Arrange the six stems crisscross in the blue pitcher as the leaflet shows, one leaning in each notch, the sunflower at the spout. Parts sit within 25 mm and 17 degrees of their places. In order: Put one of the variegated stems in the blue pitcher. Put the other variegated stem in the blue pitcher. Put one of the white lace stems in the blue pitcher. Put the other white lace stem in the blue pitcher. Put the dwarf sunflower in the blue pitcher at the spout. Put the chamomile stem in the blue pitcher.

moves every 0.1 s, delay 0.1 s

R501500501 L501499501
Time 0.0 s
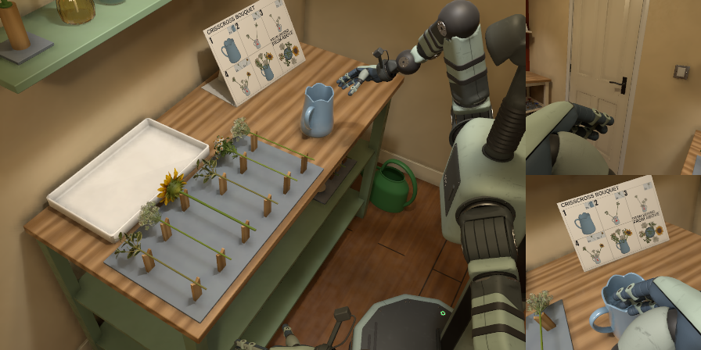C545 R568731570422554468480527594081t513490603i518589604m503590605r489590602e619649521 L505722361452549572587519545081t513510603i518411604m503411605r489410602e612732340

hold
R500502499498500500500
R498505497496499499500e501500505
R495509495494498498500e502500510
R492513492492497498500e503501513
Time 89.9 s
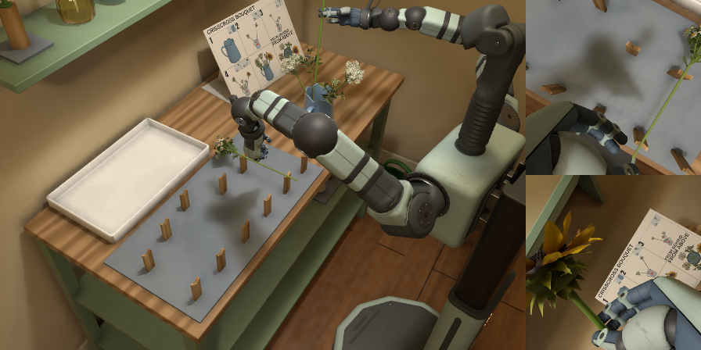C545 R553693613404485478474539589004t512532605i520548606m505549606r491535553e673697578 L507740514556557560539418542020t512477604i520445606m506444605r492466555e531667438

R542522509512502513500
R529523504508502510500
R515525500505501507500
R505527497503501504500
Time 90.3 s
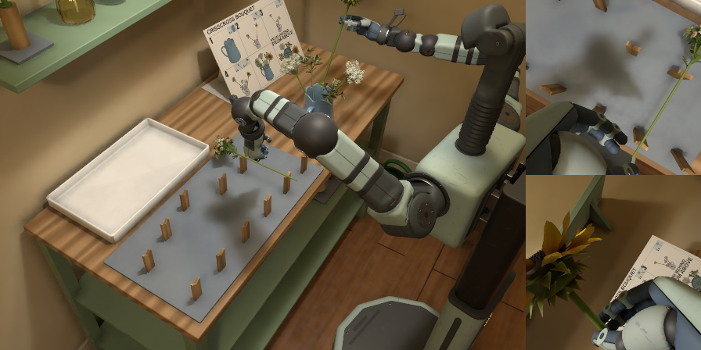C545 R570703618407472478472519594004t512532605i520548606m505549606r491535553e686710577 L508740514556557560539418542020t512477604i520445606m506444605r492466555e531667438

R502529497502501503500
R501529496500501504500
R501529496500501506500
R500529496499501507500
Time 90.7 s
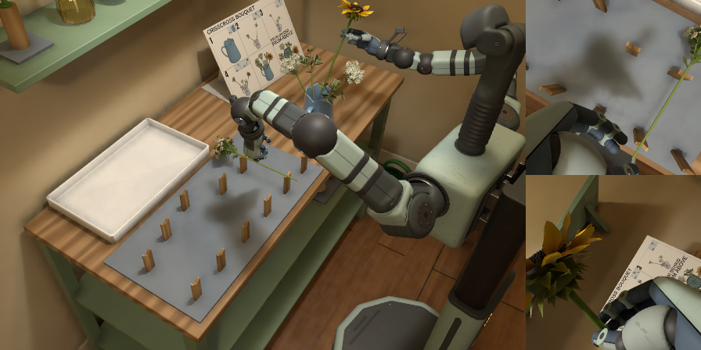C545 R571715617408468478472515595004t512532605i520548606m505549606r491535553e685715577 L507740514556557560539418542020t512477604i520445606m506444605r492466555e531667439

R499528496499501507500e483517506 Le499501501
R498526496499501506500
R496525495498501504500
R495523495498500503500
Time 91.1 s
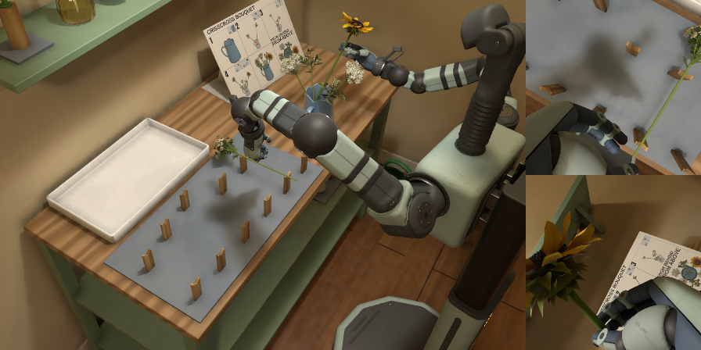C545 R571726616411459480472514595004t512532605i520548606m505549606r491535553e679721579 L507740514556557560539418542020t512477604i520445606m506444605r492466555e531667438

R493521495
R492520495498499500500
R492519495
R493519495498499500500
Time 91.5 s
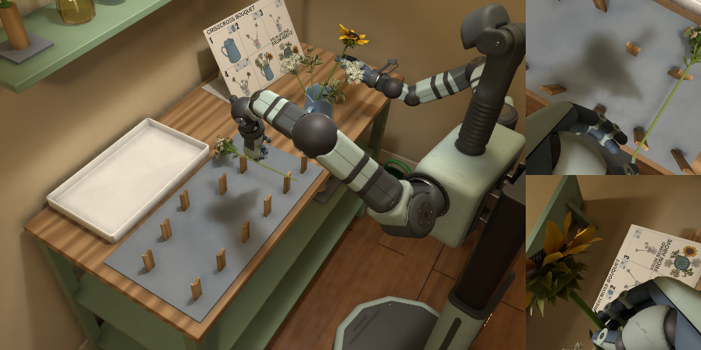C545 R568736615412456481471516595004t512532605i520548606m505549606r491535553e673725581 L507740514556557560539418542020t512477604i520445606m506444605r492466555e531667438

R493517496498499500500
R494514497498499499500
R495511497
R496510497499499500500
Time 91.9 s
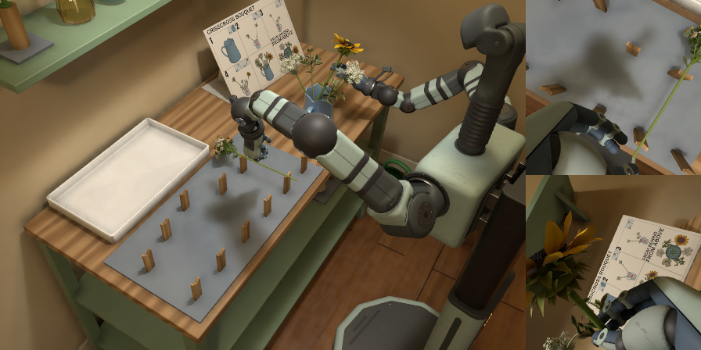C545 R565743614412456481470519594004t512532605i520548606m505549606r491535553e668729581 L507740514556557560539418542020t512477604i520445606m506444605r492466555e531667438

R497509497
R498505497
hold
hold
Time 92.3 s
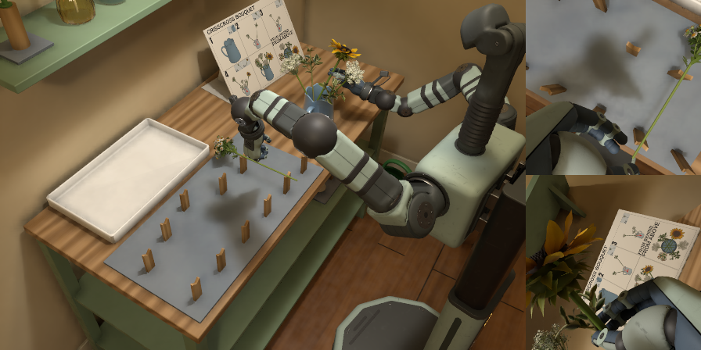C545 R564747613412456480469520593004t512532605i520548606m505549606r491535553e665731581 L507740514556557560539418542020t512477604i520445606m506444605r492466555e531667438

hold
hold
hold
R500498499
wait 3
